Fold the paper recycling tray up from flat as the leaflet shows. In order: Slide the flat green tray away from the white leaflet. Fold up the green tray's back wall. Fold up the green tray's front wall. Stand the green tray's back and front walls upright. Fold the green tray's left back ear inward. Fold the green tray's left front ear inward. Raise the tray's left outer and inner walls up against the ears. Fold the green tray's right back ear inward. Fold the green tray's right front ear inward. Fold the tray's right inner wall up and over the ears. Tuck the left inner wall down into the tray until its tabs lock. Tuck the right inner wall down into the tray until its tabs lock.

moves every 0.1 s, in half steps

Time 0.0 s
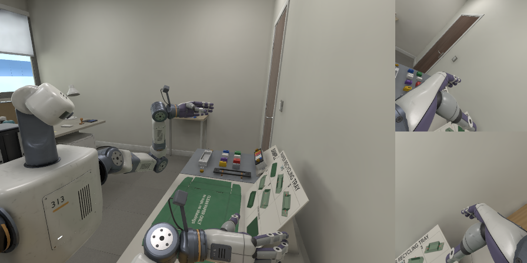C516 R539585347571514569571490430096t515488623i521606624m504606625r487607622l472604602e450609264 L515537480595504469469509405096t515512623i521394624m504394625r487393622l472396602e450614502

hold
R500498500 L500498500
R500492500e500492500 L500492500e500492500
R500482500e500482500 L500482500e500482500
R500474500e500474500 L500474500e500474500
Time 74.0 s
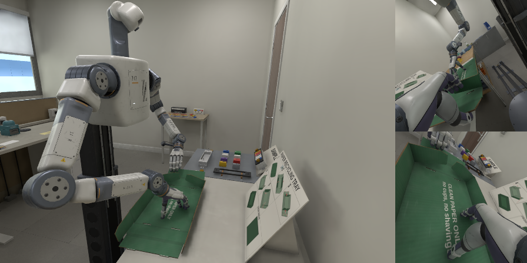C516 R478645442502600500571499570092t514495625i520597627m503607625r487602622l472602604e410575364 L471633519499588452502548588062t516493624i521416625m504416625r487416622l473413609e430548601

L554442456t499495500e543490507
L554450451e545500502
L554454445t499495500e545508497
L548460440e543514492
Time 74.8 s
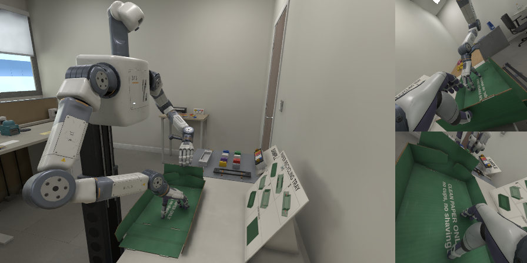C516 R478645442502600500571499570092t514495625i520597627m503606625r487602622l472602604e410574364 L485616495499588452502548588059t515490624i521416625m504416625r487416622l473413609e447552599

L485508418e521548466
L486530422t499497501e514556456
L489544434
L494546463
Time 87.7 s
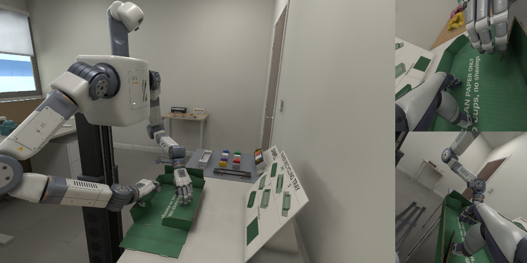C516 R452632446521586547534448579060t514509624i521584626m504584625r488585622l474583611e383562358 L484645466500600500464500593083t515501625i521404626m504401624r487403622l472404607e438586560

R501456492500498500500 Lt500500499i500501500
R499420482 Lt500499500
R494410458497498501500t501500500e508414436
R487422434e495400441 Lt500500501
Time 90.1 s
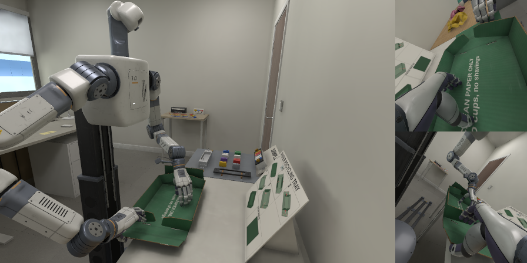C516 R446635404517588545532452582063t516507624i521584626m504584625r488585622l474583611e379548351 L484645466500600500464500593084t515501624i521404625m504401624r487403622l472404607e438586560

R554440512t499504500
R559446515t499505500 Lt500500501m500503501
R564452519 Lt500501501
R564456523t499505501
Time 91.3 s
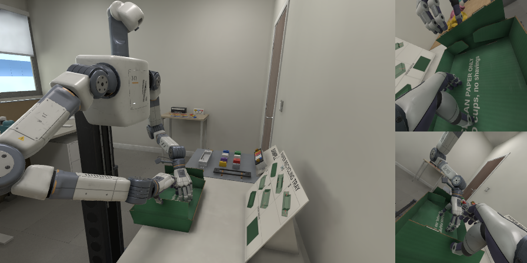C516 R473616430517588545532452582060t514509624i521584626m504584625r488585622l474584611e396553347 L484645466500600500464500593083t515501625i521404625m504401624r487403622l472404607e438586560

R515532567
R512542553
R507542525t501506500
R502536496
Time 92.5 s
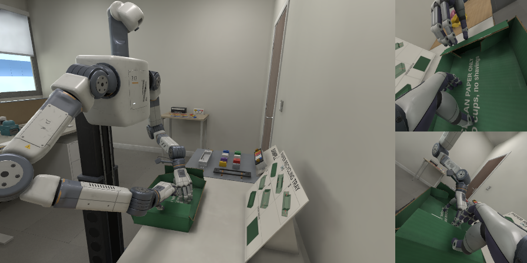C516 R473626429518587545532451581051t516519624i521584626m504584625r488585622l473584611e396560352 L484645466500600500464500593083t515501625i521404625m504401624r487403622l472404607e438586560

R500524500t498481500
R501526503t498480500
Rt498478500
Rt498476499
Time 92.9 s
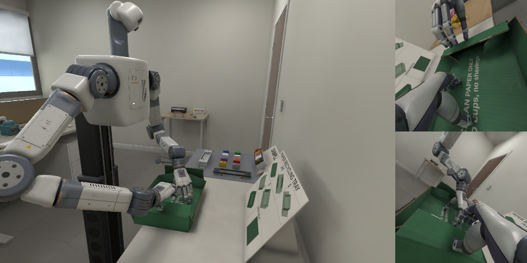C516 R473626430517588545532452582051t516518624i521584626m504584625r488585622l473584611e396561353 L484645466500600500464500593083t515500625i522404625m504401624r487403622l472404607e438586560

Rt498474499l500499500
Rt498473499l499503499
R500522496t498472499
R499522491t498471498
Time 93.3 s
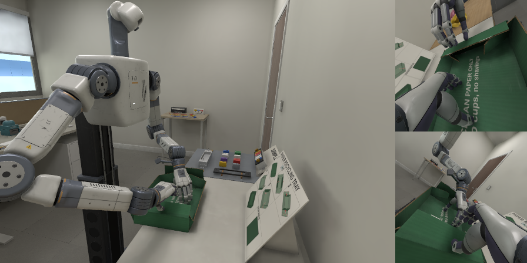C516 R473626430517588545532452582053t516516624i521584626m504584625r488585622l474583611e396561352 L484645466500600500464500593083t515500625i522404625m504400624r487403622l472404607e438586560

R497520486t498470497
R497520481t498469497
R496520479t498471496
R497520481t499475496
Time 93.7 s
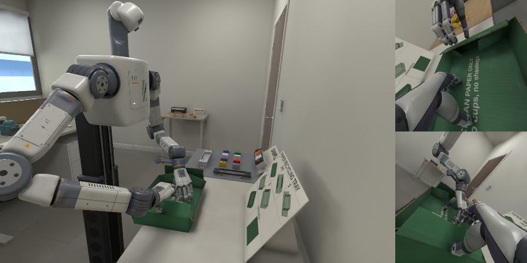C516 R473625428517588545532452582059t515511625i521584626m504584625r488585622l473583611e395560352 L484645466500600500464500593083t515500625i522404625m504400624r487403622l472404607e438586560

R496524483t499476496
R498526490t500479497e499506506
R499528497t500482497
R501528503t501484498
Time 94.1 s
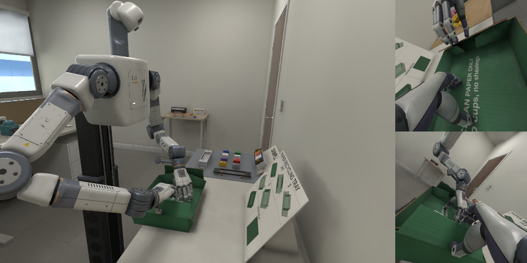C516 R472626427517588544532452582058t515511623i521584626m504584625r488585622l473584611e396559351 L484645466500600500464500593083t515500625i522404625m504400624r487403622l472404607e438586560

R502526505t501486498
R501524503
hold
hold
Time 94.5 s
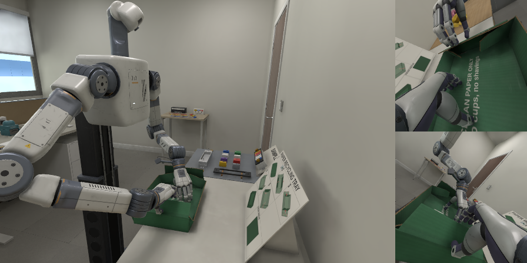C516 R473627428517588544532452582056t516513621i521584626m504584625r488585622l473584611e396560352 L484645466500600500464500593083t515500625i522404625m504401624r487403622l472404607e438586560

hold
hold
hold
hold
R500506500
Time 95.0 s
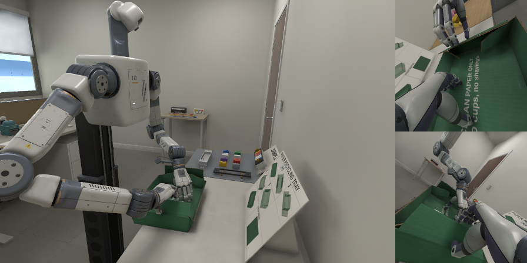C516 R473627428517588544532452582056t516513621i521584626m504584625r488585622l473584611e396560352 L484645466500600500464500593083t515500625i522404625m504401624r487403622l472404607e438586560

R499494502
R499486502
R500486500
R500492500
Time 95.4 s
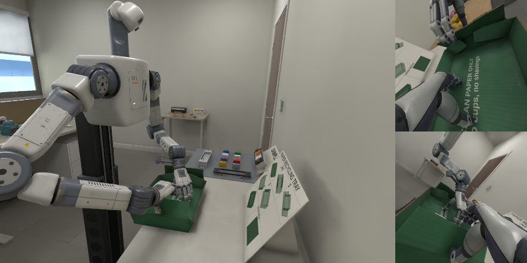C516 R473624429517588544532452582070t514500621i521584626m504584625r488585622l473584611e396558350 L484645466500600500464500593083t515501625i522404625m504401624r487403622l472404607e438586560

Rt502500501
Rt501502501
Rt501504501
Rt501504500l500499500
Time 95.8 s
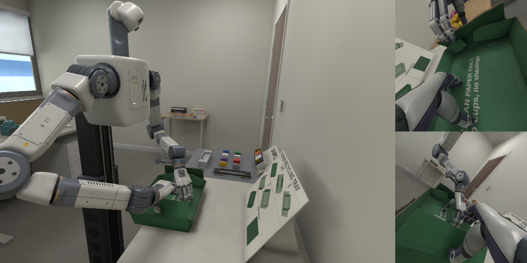C516 R472623429518588545532452582072t515498622i521584626m504584625r488585622l473584611e396558350 L484645466500600500464500593083t515501625i522404625m504401624r487403622l472404607e438586560

Rt501504500l499503499
Rt501504500
Rt500505501l499505498
hold
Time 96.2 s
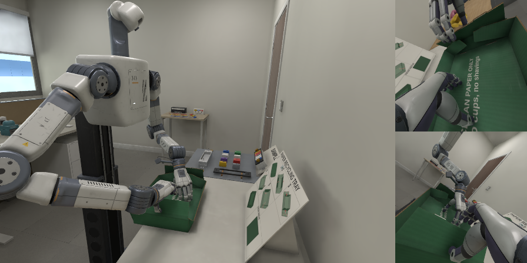C516 R472623428518588545532452582068t515501622i521584626m504584625r488585622l473583611e396558350 L484645466500600500464500593083t515501625i522404625m504401624r487403622l472404607e438586560

Rt500505501
hold
Rt500505500
hold
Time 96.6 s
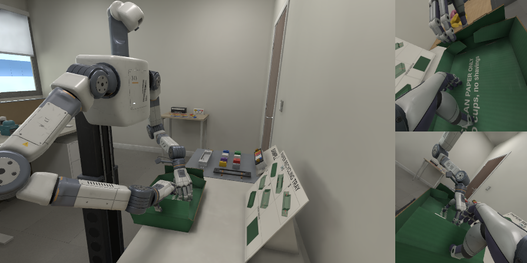C516 R472623428518588545532452582063t515506623i521584626m504584625r488585622l474583611e396558351 L484645466500600500464500593083t515501625i522404625m504401624r487403622l472404607e438586560

Rt499505500
hold
R503498499t499505500
R499490482
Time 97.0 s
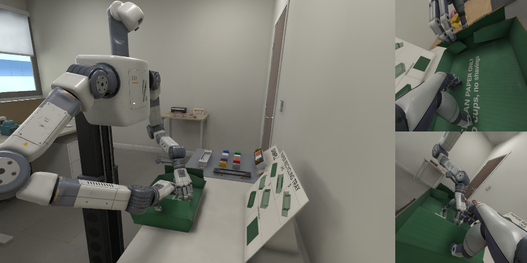C516 R472623428518588545532452582061t515509623i521584626m504584625r488585622l474583611e396558350 L484645466500600500464500593083t515501625i522404625m504401624r487403622l472404607e438586560

R495482465t500504500
R496480468t500503501
R500484485
R505494509t501502501
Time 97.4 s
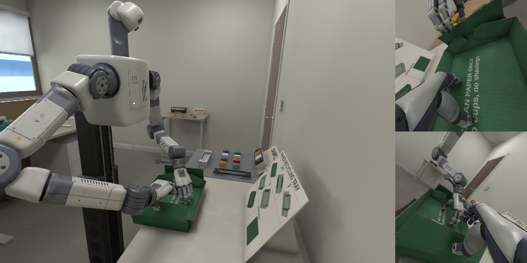C516 R471619423518587545532452581058t514512624i521584626m504584625r488585622l474583611e394553348 L484645466500600500464500593083t515501625i522404625m504401624r487403622l472404607e438586560

R507506529t501501500
R510514537
R509520534t501500500
R508526527t501499501
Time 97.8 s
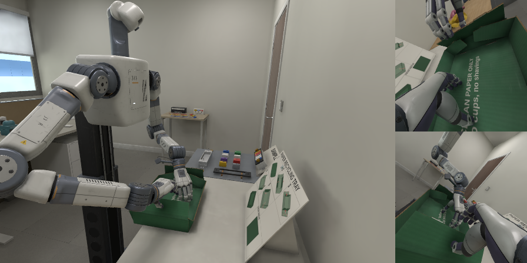C516 R472621428518588545532452582057t515513624i521584626m504584625r488585622l474583611e396557350 L484645466500600500464500593083t515501625i522404625m504401624r487403622l472404607e438586560

R506528522t501498501
R504526515
R502526505t501496500e505512509
R500528496t501495500
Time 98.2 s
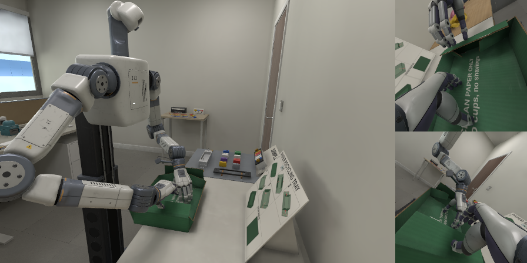C516 R473625431517588545532452582054t515515624i521584626m504584625r488585622l474583611e397560352 L484645466500600500464500593083t515501625i522404625m504401624r487403622l472404607e438586560

R498532488t501492500
R499530491t500488501
Rt499483502
Rt499479502
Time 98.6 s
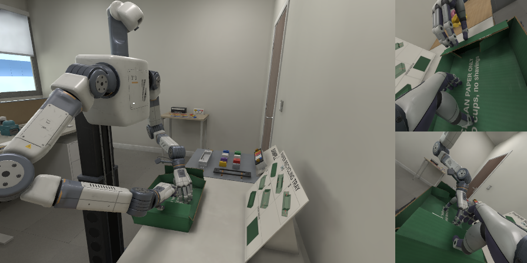C516 R473627429517588545532452582045t517524622i521584626m504584625r488585622l474584611e397560352 L484645466500600500464500593083t515500625i522404625m504401624r487403622l472404607e438586560

Rt499476502
Rt498473501
Rt498471501
R501522503t498469500
Rt498468499
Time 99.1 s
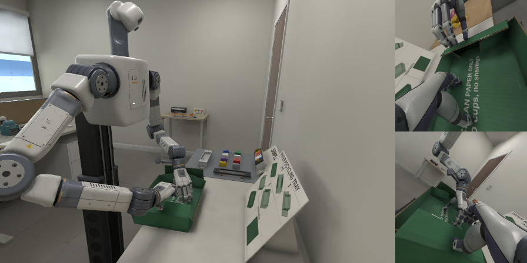C516 R473626430517588545532452582048t516521623i521584626m504584625r488585622l473584611e397560352 L484645466500600500464500593083t515500625i522404625m504401624r487403622l472404607e438586560

Rt498467498
Rt499467498
Rt499467498l499503499
R499518491t499477501i500501500r500498500l499501499
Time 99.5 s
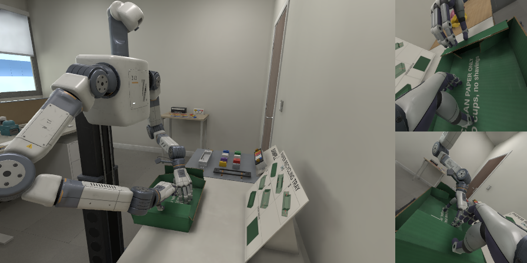C516 R473626430517588545532452582052t516517623i521584626m504584625r488585622l473584611e397560352 L484645466500600500464500593083t515500625i522404625m504400624r487403622l472404607e438586560

R494492469497498501500t499494502i500496500m500498500l499501499
R486466446495498502500t500508500i500490499m500495499r500496500l499500498
R480456424493498501500t502527495i500484498m500491499l499501498
R474462413493498501500t502525495r500495500l499498498
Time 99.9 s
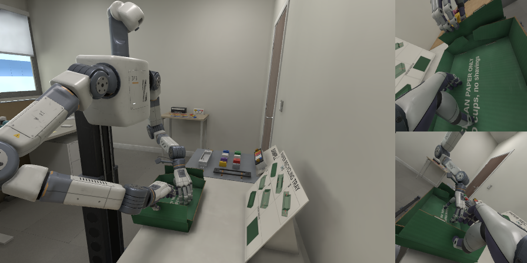C516 R470620420516590541532456584038t515523624i521574625m504579624r488582622l473582610e394551346 L484645466500600500464500593083t515501625i522404625m504401624r487403622l472404607e438586560

R471478409492498503500t499491501i500504501m500499501r500498500l500499499
R473494412494498504500t499482503r500498500e490434474
R476512418492498503500
R480526426492498503500
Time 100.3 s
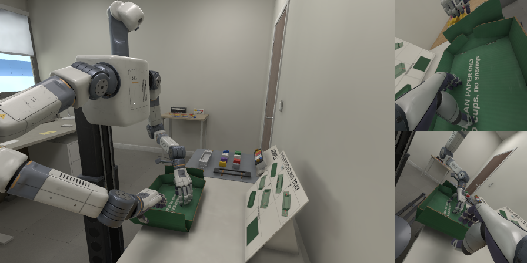C516 R463619400514592536531461587046t515517624i521578626m504578625r488579622l473581609e391537340 L484645466500600500464500593083t515501625i522404625m504401624r487403622l472404607e438586560

R484542445491498505500
R491546470494498504500
R501528507500498500500
R508504538505500498500
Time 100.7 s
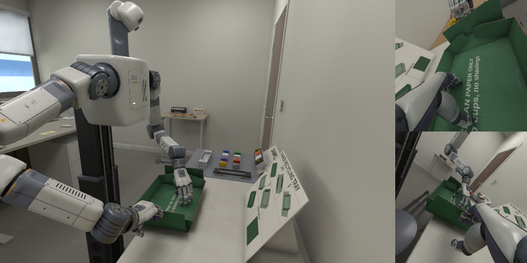C516 R462626396512593535530463588047t515516624i521578626m504578625r488579622l473581609e390540342 L484645466500600500464500593083t515501625i522404625m504401624r487403622l472404607e438586560

R512490553510500498500
R513490556511500496500
R513492556e508522508
R514498558
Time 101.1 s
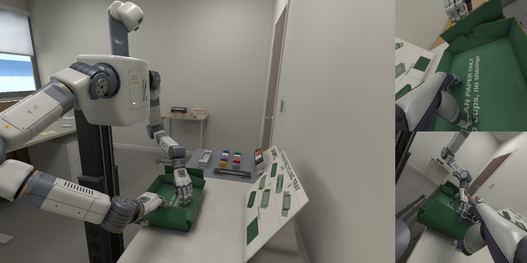C516 R463624406514591540530458586047t515516624i521578626m504578625r488579622l473581609e390545344 L484645466500600500464500593083t515501625i522404625m504401624r487403622l472404607e438586560

R514504558
R513514556
R511526550
R512536544i501500500
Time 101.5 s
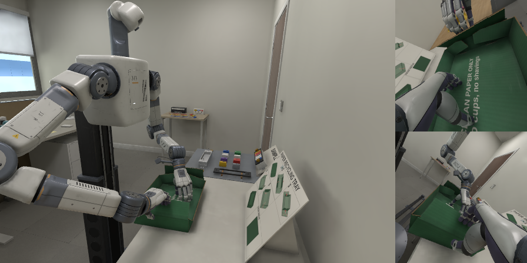C516 R466627418514591540530458586047t515516624i521578626m504578625r488579622l473581609e393551347 L484645466500600500464500593083t515501625i522404625m504401624r487403622l472404607e438586560

R508546532
R507548520
R502536510
Ri500501500
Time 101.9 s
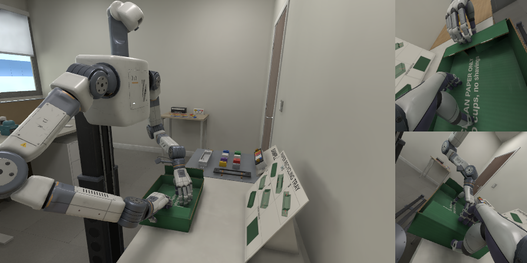C516 R467634422515590541530457585046t515515624i521577626m504577624r488579622l473581609e394559352 L484645466500600500464500593083t515501625i522404625m504401624r487403622l472404607e438586560

hold
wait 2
Rm500502502
hold
R500512500m501501502
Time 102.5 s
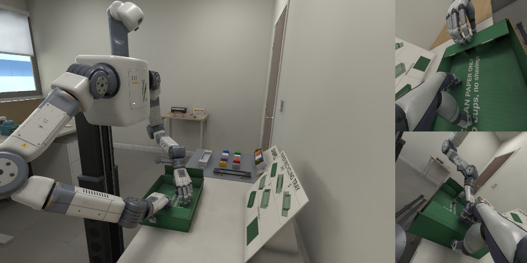C516 R467634422515590540530457585048t515515624i521578625m504578625r488579622l473581609e393559352 L484645466500600500464500593083t515501625i522404625m504401624r487403622l472404607e438586560

R502516501m501501502 L497520512
R500516500 L497494512
Rm500500503 L496460514502504501500t500495500i499505500m500504501r500503500l500501500
L501420513502516501500t501485500i499510501m500507501
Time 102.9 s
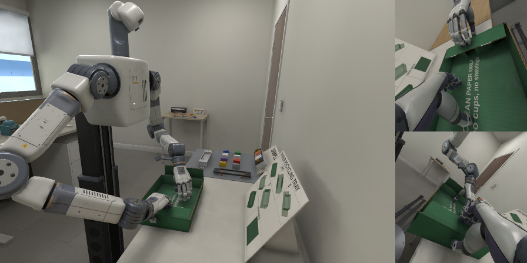C516 R467634422515590541529456585048t515515624i521578625m505579624r488579622l473581609e393560352 L484642468500600501465499594081t515500625i521405625m504403625r487403622l472405607e438586562

L505398519501528503500t501475499i499514501m500507500r500506500l500503501e552480536
L506396537501532503500t500501499i500501500
L506404557498530504500t500496499i500505499m500506500r500507500l499502501
Rm500499502 L505420579498528504500t499510500i500498499
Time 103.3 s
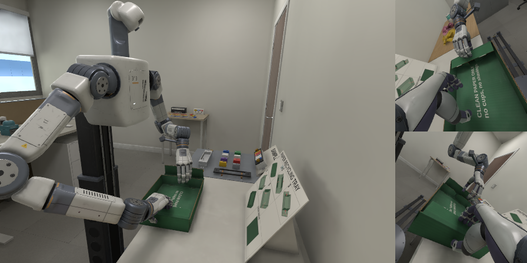C516 R467634422515590541529456585048t515515624i521578625m504579626r488579622l473581609e393560352 L484619477499600501487498599059t515487624i521415626m504411625r487411622l473411609e449579572

L506436596497526503500t500501500i500503500m500505500r500505500l500503500
L508454608493524501500i501500500m500501500r500504500
L507470610490520502500t500491499i500505500m500501500r500506500l500505500
L507486610487516501500t500497500m500505500l500504500
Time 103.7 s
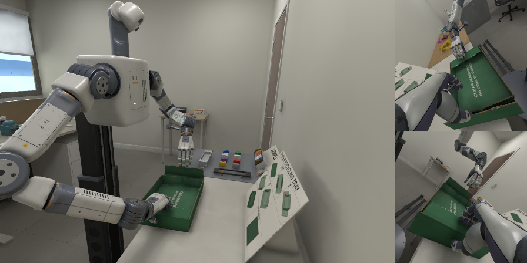C516 R467635422515590541529456585048t515515624i521578625m504578626r488579622l473581609e393560352 L485610498498600496503504600055t515485624i521418625m504414625r487417622l473416609e454557594

L505502605484510502500t500497500i500505500r500505500l500504500e491366577
Rm499500501 L507516601482506501500m500505500l500503500
L506530592480504500500i500501500m500501500
L508542582478502499500t500492499i500504500m500502500r500501500
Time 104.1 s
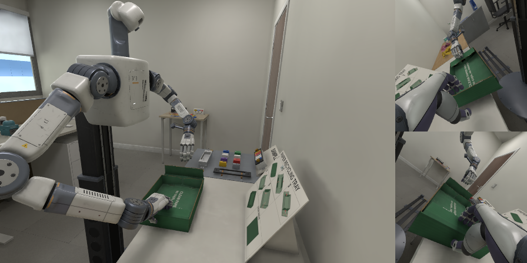C516 R467635422515590541529456585048t515515624i521578625m503578626r488579622l473581609e393560352 L486614518498599483507517598050t515485624i521421626m504419625r487421622l473420609e452532607

Rm500499501 L506554566476498500500t500499500i500501500m500501500
L504564545474496500500m500503500
L500562520474496500500m500502500
L493534480478498499500
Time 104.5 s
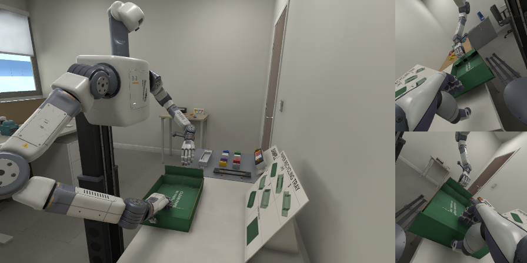C516 R467635422515590541529456585048t515515624i521578625m504578625r488579622l473581609e393560352 L487626525498594466505534594046t515484624i521422626m504422625r487421622l473420609e443539606

L490506448485500500500
L489492434489502500500
Rm501499501 L488492432491500501500
L487498434
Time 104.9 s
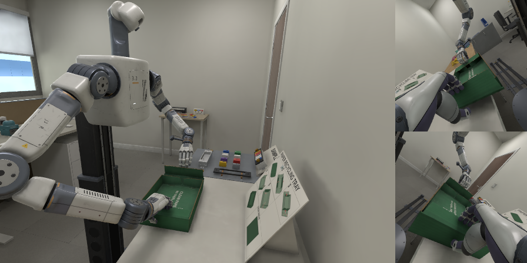C516 R467635422515590541529456585048t515515624i521578625m504578625r488579622l473581609e393560352 L484625511498591459505542591046t515484624i521423625m504422625r487421622l473420610e440548602

L487506434497500501500
L488516436
L490528441i500499500
L492540449e505546467
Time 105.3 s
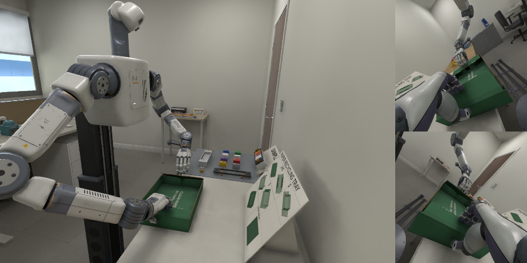C516 R467635422515590541530457585048t515515624i521578625m504578625r488579622l473581609e393560352 L482628500498591458505542591046t515484624i521423625m504422625r487421622l473420610e441556597

L496546459503500499500t500503500i500497500m500498500r500498500l500498500e509542469
L506540476513502499500i500496500
L514530488522504499500t500503500m500496500r500497500l500497500
L518524493527506498500t500502500
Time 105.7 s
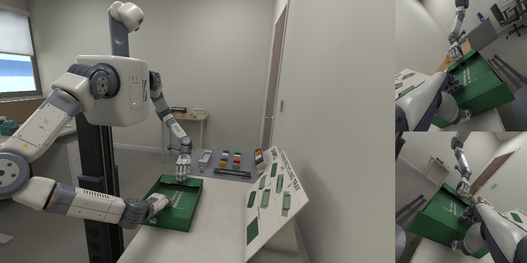C516 R467635422515590541530457585048t515515624i521578625m504578625r488579622l473581609e393560352 L482636494498595467507533594053t515487624i521419625m504419625r487419622l473417610e446562592

L515524496527504498500t500499500i500502500m500501500r500502500l500502500
L511520496529502497500r500502500l500502500
L503518497525500498500m499503501
Rm500498501 L503512499516500498500m499503501
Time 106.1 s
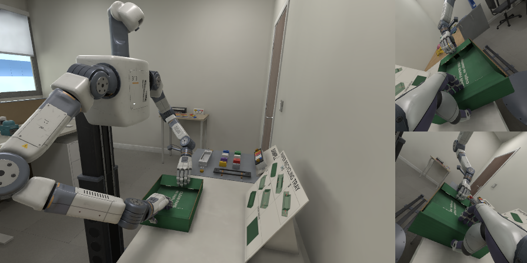C516 R467635422515590541530457585048t515515624i521578625m504578625r488579622l473581609e393560352 L484640494499599484509516598051t515486624i521421625m504419625r487420622l473419610e452564590

Lm500503501
Lm500503500
Lm500504500
L501504503506500501500t500498500i500501500m500502500r500506500l500505500
R498514499 L500510500520500500500t500492499i500504499m500503499
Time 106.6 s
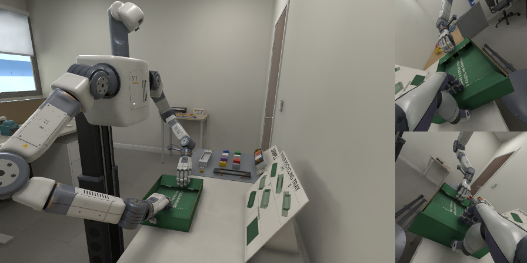C516 R467635422515590541530456585048t515515624i521578625m504578625r488579622l473581609e393560352 L484640494499599486509514599050t515486624i521421625m504419626r487421622l473419610e453564589

R498518499 L501514498531500498500
L501516498538500497500i500503500r500501500
R499516497 L501516498538500497500t500495499i500503500m500503500r500501500l500503500
Rm500497502 L502514496534498497500t500496500
